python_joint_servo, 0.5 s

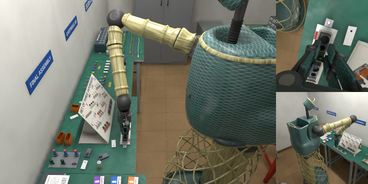R joints 106 30 31 126 -111 -41 15, 509 -153 81, 0 1 -100, 99 -12 0, 19. Torso joints 815. Base. Camera 535 809 1104, -9 -79 -60, -99 11 0
arm.servo_j([1.853, 0.524, 0.547, 2.199, -1.943, -0.722, 0.259])
arm.gripper.move(0.019)
torso.move(0.815)
base.move(0.000, 0.000, 0.000)

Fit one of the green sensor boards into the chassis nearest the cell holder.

arm.servo_j([1.841, 0.522, 0.544, 2.189, -1.952, -0.717, 0.261])
arm.gripper.move(0.009)
